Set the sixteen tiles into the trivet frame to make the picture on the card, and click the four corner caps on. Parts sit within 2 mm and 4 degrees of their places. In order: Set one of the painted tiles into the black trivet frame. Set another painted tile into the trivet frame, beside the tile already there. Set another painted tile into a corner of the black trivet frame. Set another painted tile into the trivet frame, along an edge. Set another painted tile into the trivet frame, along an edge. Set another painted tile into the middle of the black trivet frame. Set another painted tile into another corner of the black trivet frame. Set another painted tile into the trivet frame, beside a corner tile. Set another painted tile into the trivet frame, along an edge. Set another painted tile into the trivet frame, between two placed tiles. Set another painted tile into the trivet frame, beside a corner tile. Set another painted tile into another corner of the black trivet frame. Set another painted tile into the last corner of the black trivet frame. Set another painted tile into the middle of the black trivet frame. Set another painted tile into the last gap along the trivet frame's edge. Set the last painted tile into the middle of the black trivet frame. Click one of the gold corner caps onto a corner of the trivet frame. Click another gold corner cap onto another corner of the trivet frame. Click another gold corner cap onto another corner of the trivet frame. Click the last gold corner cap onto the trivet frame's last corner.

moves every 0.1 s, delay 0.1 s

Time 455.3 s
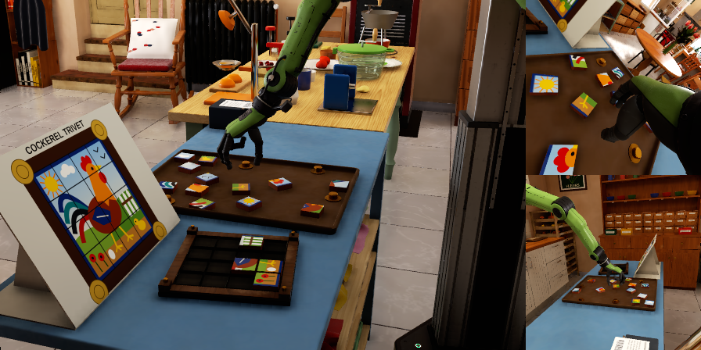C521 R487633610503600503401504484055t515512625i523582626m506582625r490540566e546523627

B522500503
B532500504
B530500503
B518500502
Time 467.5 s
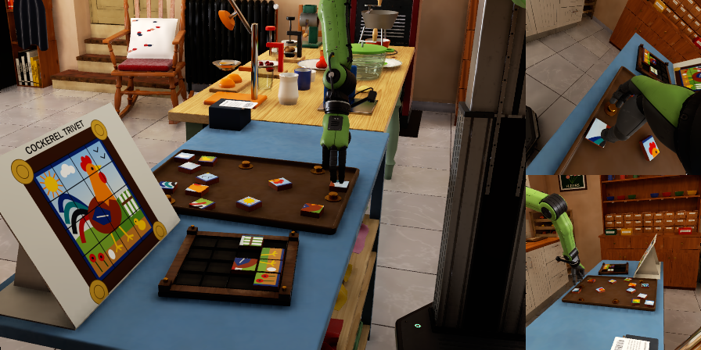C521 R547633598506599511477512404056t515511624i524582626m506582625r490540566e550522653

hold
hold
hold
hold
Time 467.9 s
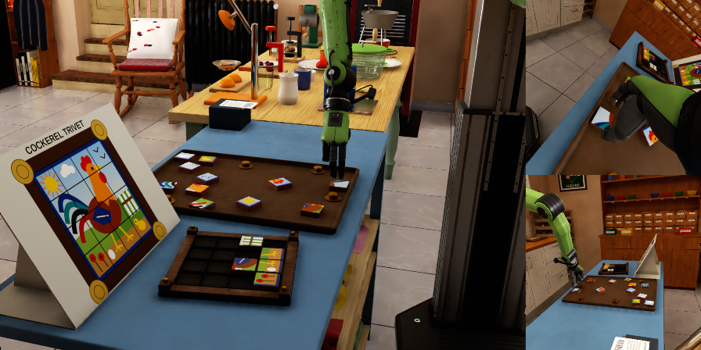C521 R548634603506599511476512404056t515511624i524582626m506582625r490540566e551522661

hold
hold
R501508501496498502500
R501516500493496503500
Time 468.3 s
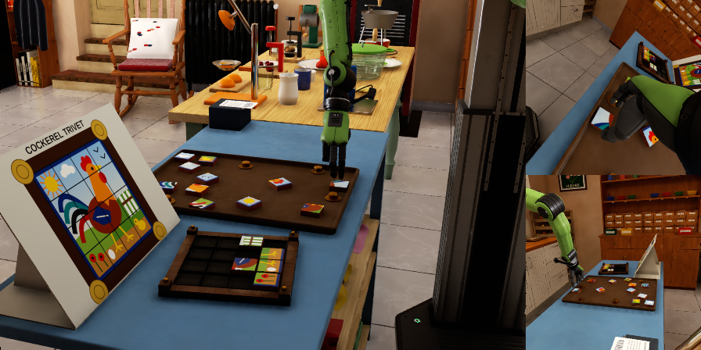C521 R548633603506599511476512404056t515511624i524582626m506582625r490540566e551522661

R502520501492499503500
R502519501494503503500
R501516501496504502500
R501511500498503502500
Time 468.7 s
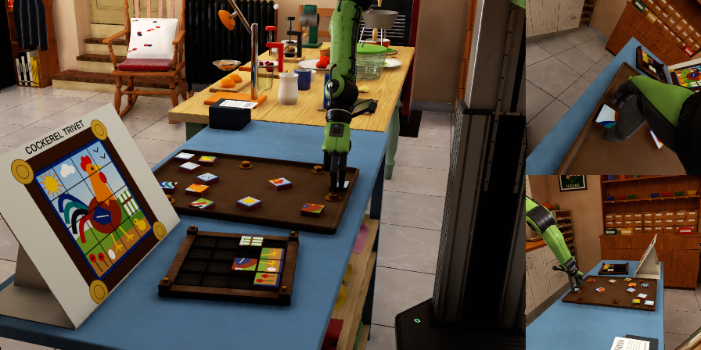C521 R548642603501600501476501403056t515511624i524582626m506582625r490540566e561533668

R500506499
R500502499500501500500
hold
hold
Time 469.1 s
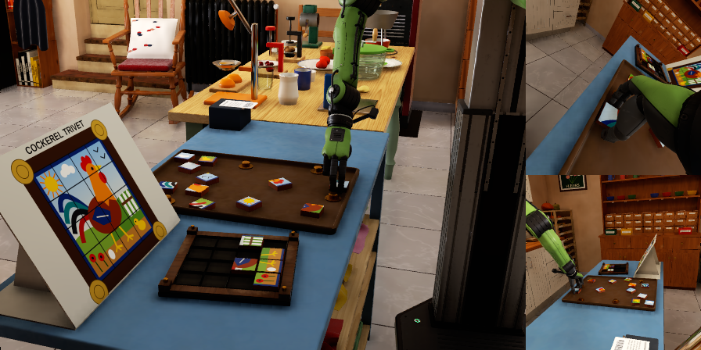C521 R548644603500600500474500403056t515511624i524582626m506582625r490540566e564538669

Rt500505500i500495500m500495500
hold
Ri500495500m500495500
Rt500504500i500494500m500495500
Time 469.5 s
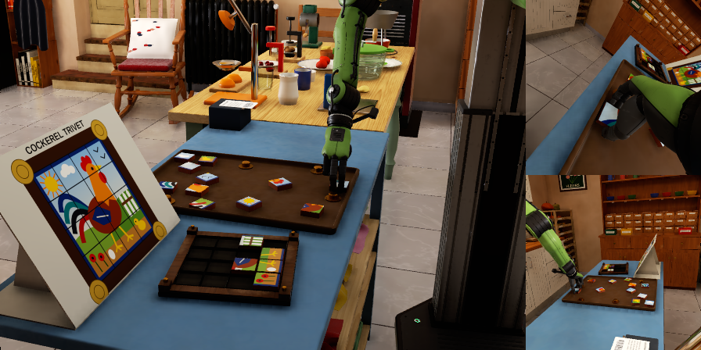C521 R548644603500600500474500403048t515515625i524578626m506578625r490540566e564538669

Rt500504500i500494500m500495500
Rt500504500i500494500m500495500
Rt500500499i500499500m500499500
Rt500505499i500497499m500499499
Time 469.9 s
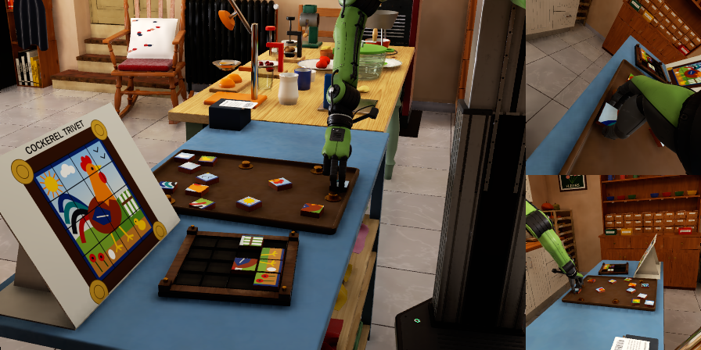C521 R548644603500600500474500403041t515517625i524573626m506574626r490540566e564538669

Rt501510499i499496499m500497499r500500497
Rt501513499i499494499m500495499
Rt501512498r500500497
Rt501512498i499492499m500494499r500500497
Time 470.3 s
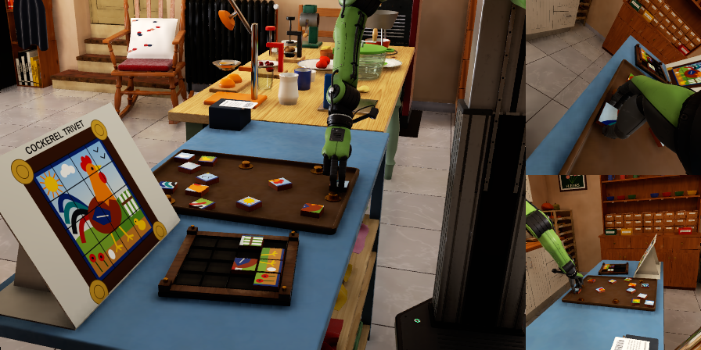C521 R548644603500600500474500403040t515519624i524573626m506574625r490540563e564538669

hold
Rr500500497
R499489500503500499500
R498470499509499496500r500501497
R498464493511500495500
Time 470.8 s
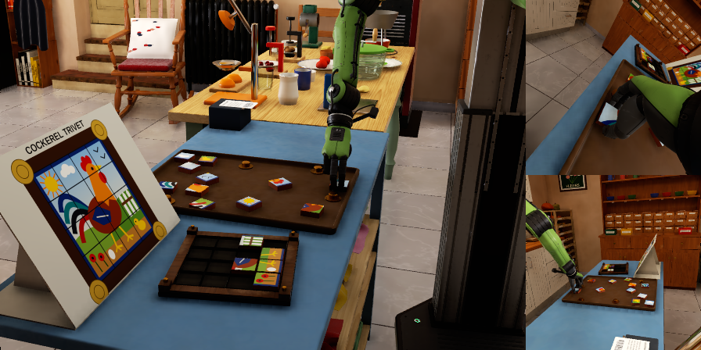C521 R548643603501600501474502404040t515518624i524573626m507573625r490540560e562536669

R497478485506507498500
R494492478500517503500r500501498
R491494472496525506500
R489493471495529506500
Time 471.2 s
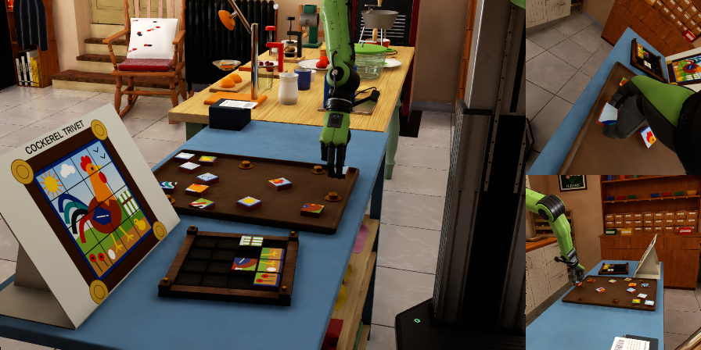C521 R546633597504599510463511408040t515518624i523573626m507573625r490542557e552524661

R487492472495531506500
R486493474495532505500
R485493476495533504500
R485494479495533503500
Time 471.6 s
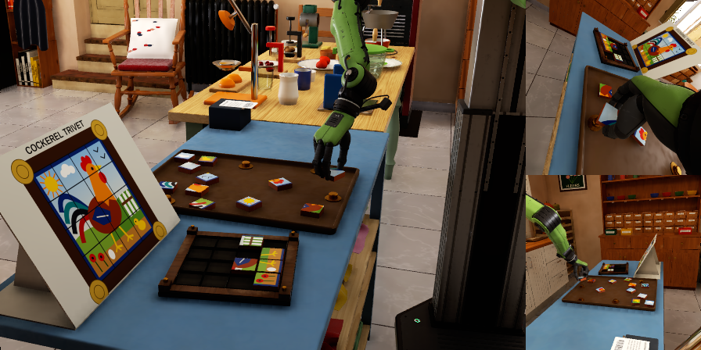C521 R541630586499600503426501432040t515518624i523573626m507573625r490542556e557536661

R485494482495532502500
R484494483495532502500
R483494483495532501500
R483495483496533501500
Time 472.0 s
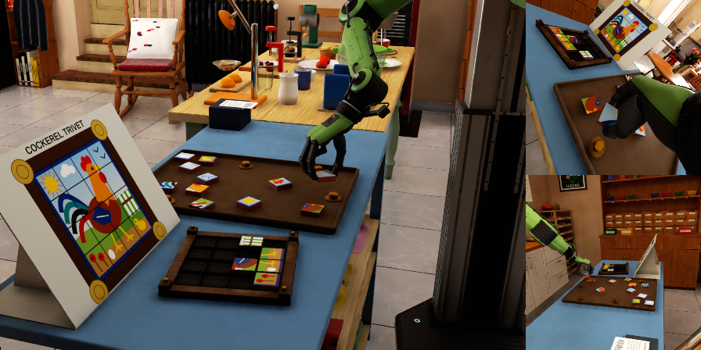C521 R534627578496600496403495474040t515518624i523573626m507573625r490542556e564550654

R483496483496533500500
R484496483496532500500
R485496483496532500500
R486496483496533499500
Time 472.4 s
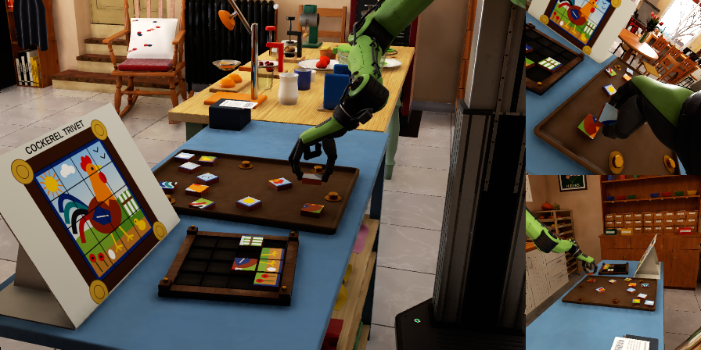C521 R527626570493599493403495523040t515518624i523573626m507573625r490542556e569561640

R488496484497533499500
R492497485499532498500
R496498485500532497500
R499498486501533497500
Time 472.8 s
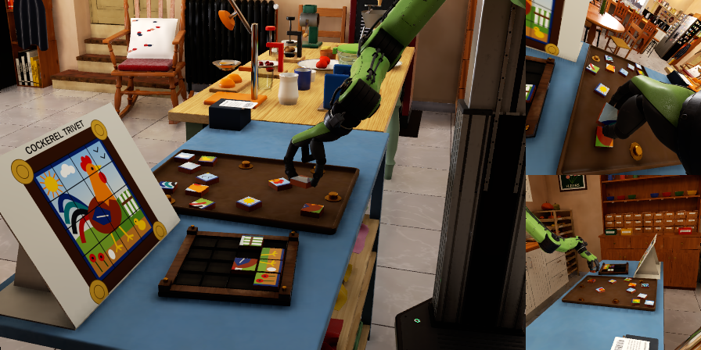C521 R523625563492599492425499566040t515518624i523573626m507573625r490542556e571565619

R505498487503533496500
R511498488504530496500
R515497491505524496500
R514497494504517497500
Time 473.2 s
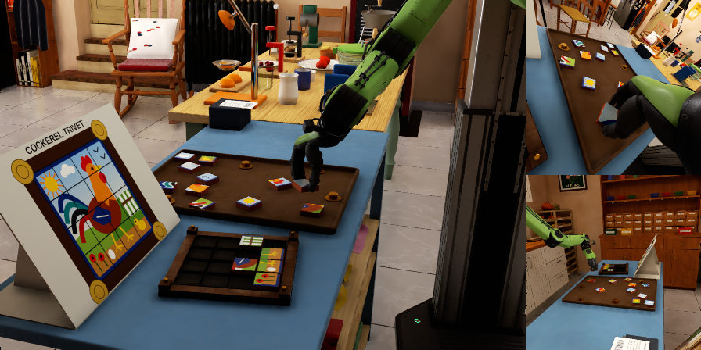C521 R524625557495600499463499593040t515518624i523573626m507573625r490542556e573562597

R508498497502508498500
R502499500501502499500
hold
hold
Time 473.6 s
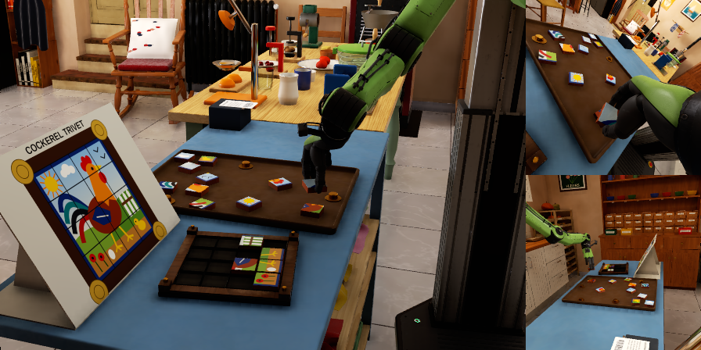C521 R528624556498600503478496597040t515518624i523573626m507573625r490542556e575559589

hold
hold
B504500499
B511500497
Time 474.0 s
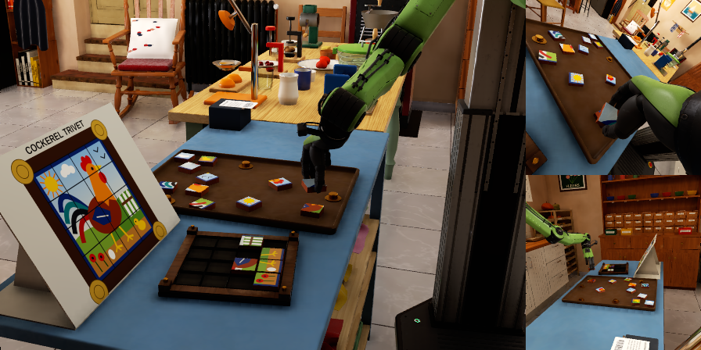C521 R528624556498600503478496597040t515518624i523573626m507573625r490542556e574559589

B521500494
B530500490
R500501497 B539500488
B547499485
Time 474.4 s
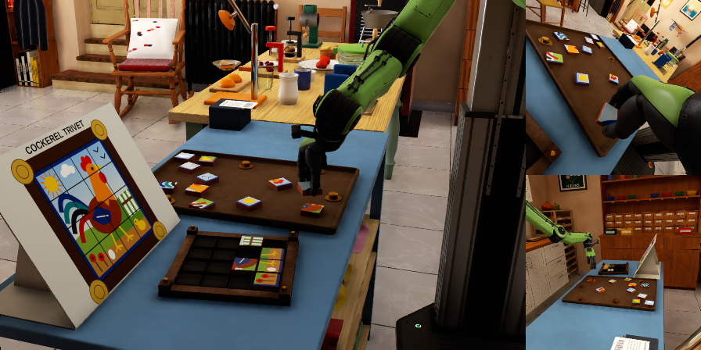C521 R525624550498600503480497598040t515518624i523573626m507573625r490542556e572559583

B554499483
B559499481
B564499481
B568499478
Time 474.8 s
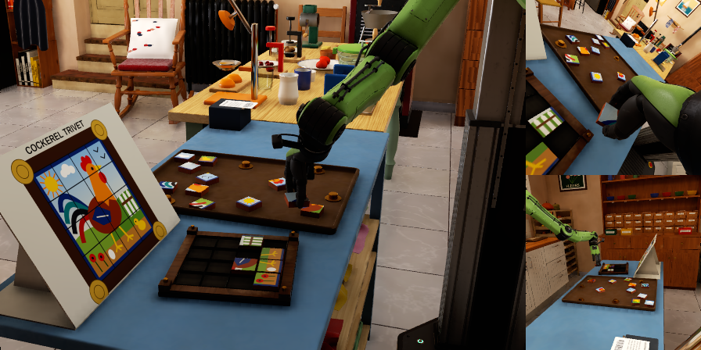C521 R516624534499600503485497599040t515518624i523573626m507573625r490542556e566559566

B570499477
R500500500t500512498i500493499m499494498r500501500 B571498476
B571498477
B569499479
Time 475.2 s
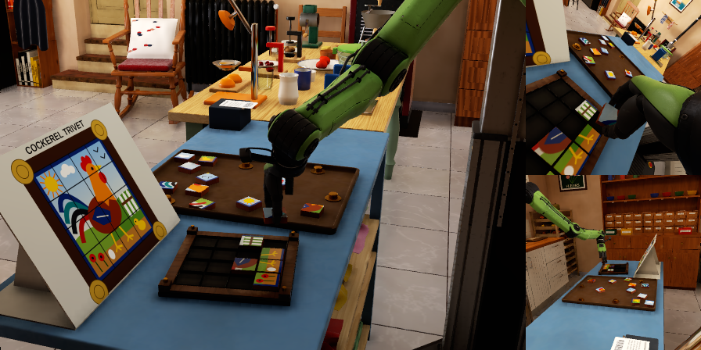C521 R506624517499600504491496600040t515518624i524573626m506573625r490542556e556559544

B565499481
B561499480
B556499481
B550499484
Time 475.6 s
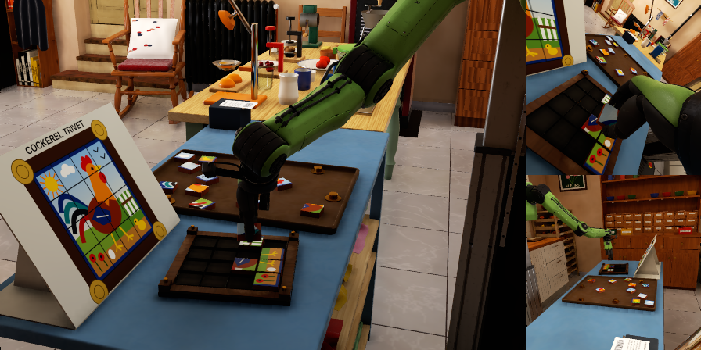C521 R493624498499600504497496600040t515518624i524573626m506573625r490543556e546559523

B542499487
B533499490
R501499501 B524500493
B515500497
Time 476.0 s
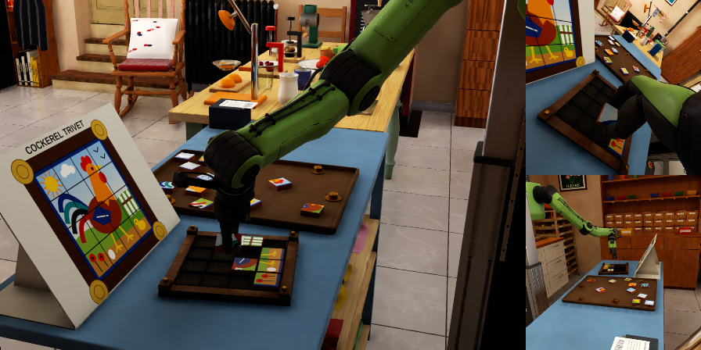C521 R484624488499600504501496600040t515518624i524573626m506573625r490543556e538559511

B506500497
B501500487
B499500472
B499500463
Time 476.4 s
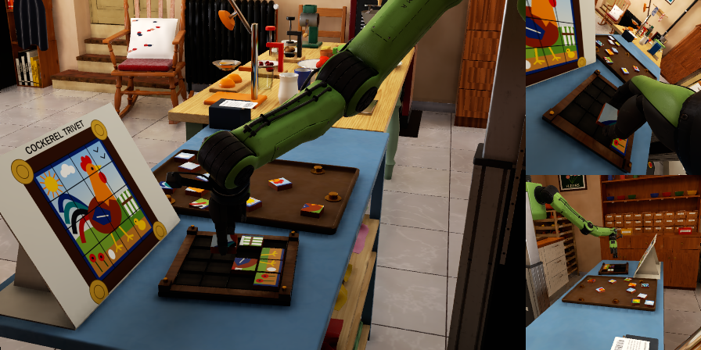C521 R483624490499600504504496600040t515518624i524573626m506573625r490543556e536559508

R499500501 B500500468
hold
hold
R501499497
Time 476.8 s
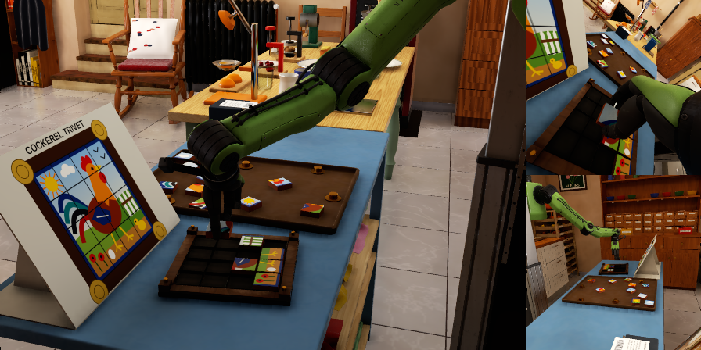C521 R480624502500600504511496599040t515518624i524573626m506573625r490543556e535559517

hold
hold
R500500501
hold
